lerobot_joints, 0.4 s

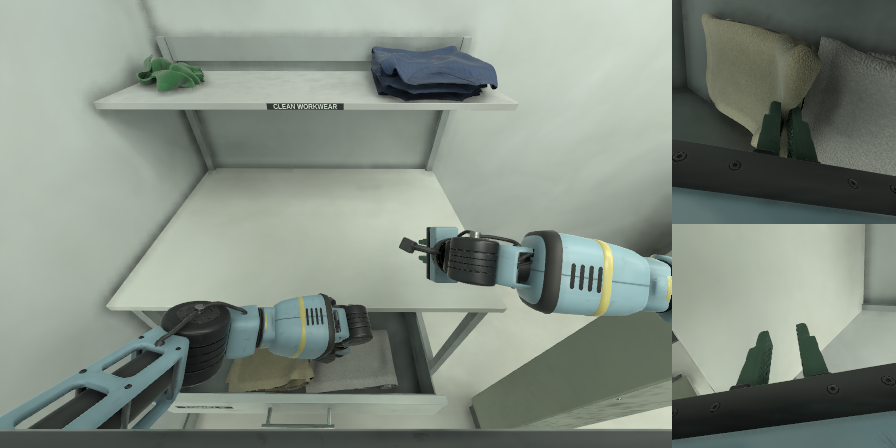R joints 91 51 -96 119 28 -68 -6, 531 -218 960, 71 1 -70, 70 -1 71, 28. L joints 68 0 -102 66 50 -101 79, 380 78 716, 2 57 -82, 1 -82 -57, 9. Torso joints 487. Base. Head 0 43. Camera 137 0 1415, 73 0 -68, 0 -100 0
{"right_j1.pos": 90.7, "right_j2.pos": 51.4, "right_j3.pos": -95.8, "right_j4.pos": 119.5, "right_j5.pos": 27.8, "right_j6.pos": -68.1, "right_j7.pos": -6.2, "right_grip.pos": 25, "left_j1.pos": 67.8, "left_j2.pos": -0.1, "left_j3.pos": -102.3, "left_j4.pos": 66.5, "left_j5.pos": 49.8, "left_j6.pos": -100.6, "left_j7.pos": 78.7, "left_grip.pos": 8, "t1.pos": 486.6, "forward.pos": 0.0, "left.pos": 0.0, "turn_left.pos": 0.0, "pan.pos": 0.0, "tilt.pos": 42.9}

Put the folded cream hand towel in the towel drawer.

{"right_j1.pos": 90.7, "right_j2.pos": 51.4, "right_j3.pos": -95.8, "right_j4.pos": 119.5, "right_j5.pos": 27.8, "right_j6.pos": -68.1, "right_j7.pos": -6.2, "right_grip.pos": 25, "left_j1.pos": 68.0, "left_j2.pos": 0.2, "left_j3.pos": -102.1, "left_j4.pos": 67.3, "left_j5.pos": 50.0, "left_j6.pos": -101.1, "left_j7.pos": 79.0, "left_grip.pos": 32, "t1.pos": 486.6, "forward.pos": 0.0, "left.pos": 0.0, "turn_left.pos": 0.0, "pan.pos": 0.0, "tilt.pos": 42.9}
